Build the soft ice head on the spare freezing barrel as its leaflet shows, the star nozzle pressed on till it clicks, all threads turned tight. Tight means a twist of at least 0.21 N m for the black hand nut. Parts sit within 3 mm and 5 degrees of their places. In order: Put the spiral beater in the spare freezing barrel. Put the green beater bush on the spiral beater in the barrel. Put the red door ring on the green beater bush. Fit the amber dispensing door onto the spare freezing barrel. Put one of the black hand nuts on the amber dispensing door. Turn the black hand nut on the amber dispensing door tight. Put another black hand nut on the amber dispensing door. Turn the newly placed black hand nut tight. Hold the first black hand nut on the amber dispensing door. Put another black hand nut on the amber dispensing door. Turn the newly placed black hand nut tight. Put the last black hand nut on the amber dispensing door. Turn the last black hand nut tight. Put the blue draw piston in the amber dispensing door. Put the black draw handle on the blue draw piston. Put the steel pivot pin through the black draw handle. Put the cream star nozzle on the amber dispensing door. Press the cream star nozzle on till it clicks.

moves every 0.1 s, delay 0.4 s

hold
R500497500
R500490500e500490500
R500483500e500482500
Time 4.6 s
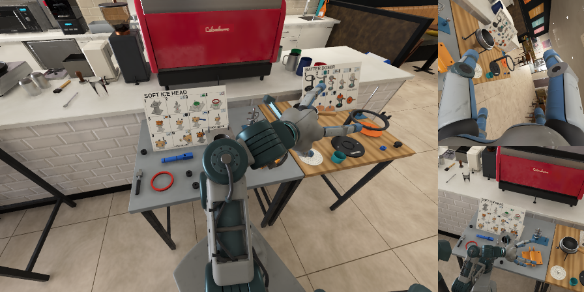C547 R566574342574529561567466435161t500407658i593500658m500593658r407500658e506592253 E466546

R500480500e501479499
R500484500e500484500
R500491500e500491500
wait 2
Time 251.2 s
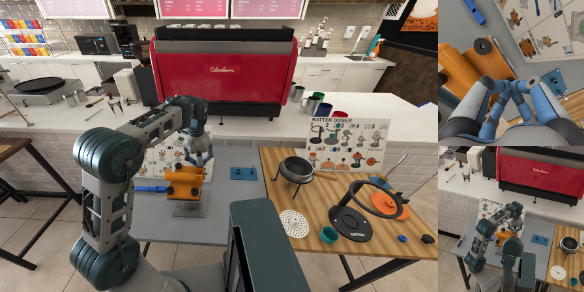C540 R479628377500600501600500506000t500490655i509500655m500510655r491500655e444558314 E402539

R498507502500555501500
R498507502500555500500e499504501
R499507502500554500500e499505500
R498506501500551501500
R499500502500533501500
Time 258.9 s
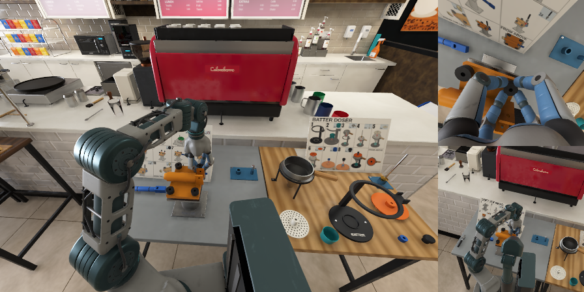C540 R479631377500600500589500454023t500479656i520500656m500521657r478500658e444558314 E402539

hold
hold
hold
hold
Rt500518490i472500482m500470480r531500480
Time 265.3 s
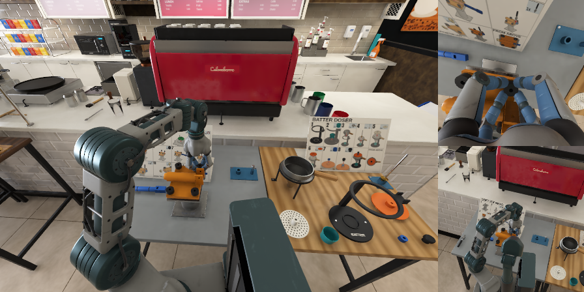C540 R479632377500600500574500433023t500480655i520500655m500521656r478500656e444558314 E402539

Rt500517491i473500483m500470481r530500481
Rt500506497i490500495m500489495r511500495
Rt500499500i501500500m500501500r499500500
Rt500497500i503500500m500503500r497500500
Rt500496500i504500500m500504500r496500500
hold
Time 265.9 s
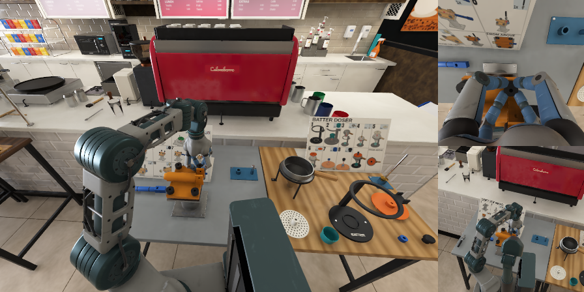C540 R479632377500600500568500427023t500480655i520500655m500522656r478500656e444558314 E402539

Rt500499500
Rt500498501i503500501m500502500r498500500
R500500499500497500500t500497501i504500501m500503500r498500500
R500500499500481500500t500496502i505500502m500503501r498500501
R500500500500466500500i504500501r498500501e499502499
R500500500500474500500t500498501
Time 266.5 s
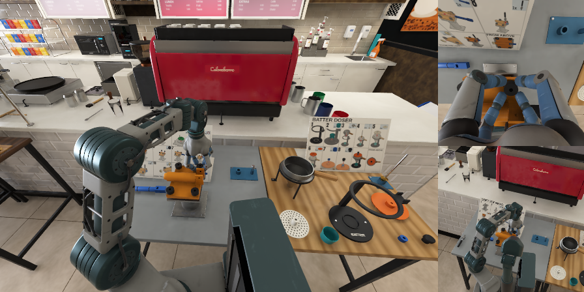C540 R479631377500600500567500426032t500475655i524500656m500526657r473500657e444558314 E402539

R500500500500490500500r499500500
R500500500t500499500
hold
hold
hold
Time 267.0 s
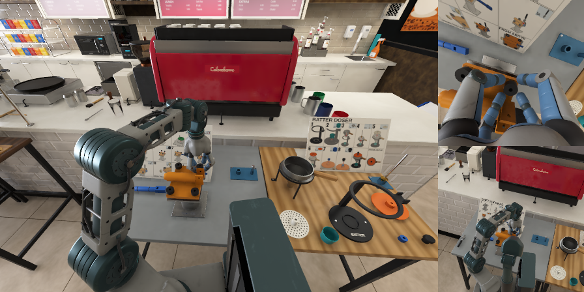C540 R479631377500600500588500452039t500471657i529500657m500529657r471500658e444559314 E402539

Rt500512500i488500500m500488500r512500500
hold
Rt500511500i489500500m500489500r511500500
Rt500506497i490500495m500489495r510500495
Rt500516490i476500485m500474484r526500484
Rt500523484i466500475m500463473r536500474
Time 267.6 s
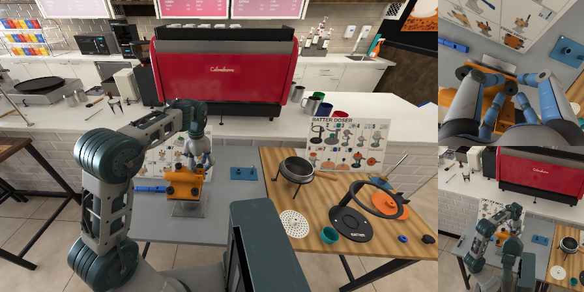C540 R479631377500600500588500453037t500472658i528500657m500528658r472500658e444559314 E402539

R500499500500510500500t500517490i474500484m500471482r528500483
R500499500500529500500t500517490i474500484m500471482r528500483
R500499500500532500500t500519490i472500482m500469480r530500481
R500499500500519500500t500521487i468500478m500465476r534500477
Rt500524485i465500475m500462472r537500473
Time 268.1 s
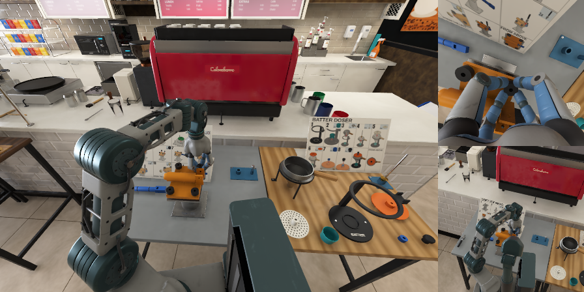C540 R479632377500600500588500452021t500481656i519500656m500521657r479500657e444559314 E402539

Rt500525484i463500473m500460470r539500471
hold
hold
R500498500
hold
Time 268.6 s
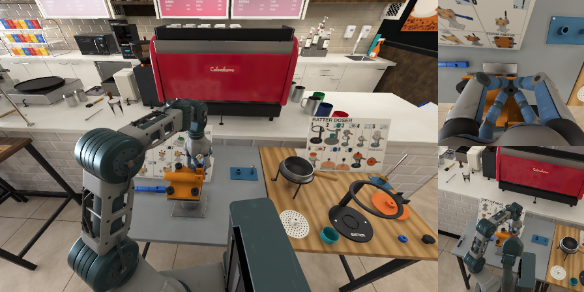C540 R479632377500600499568499427021t500481656i519500656m500520657r479500657e444559314 E402539

hold
Rt500513493i480500489m500478488r522500488
Rt500499500i501500500m500499500r501500500
Rt500498500i502500500m500502500r498500500
Rt500496500i504500500m500504500r496500500
R499499500t500495500i506500500m500506499r495500499
Rt500494500i506500500m500506499r495500499
Rt500496501m500504500r496500500
hold
Rt500499501
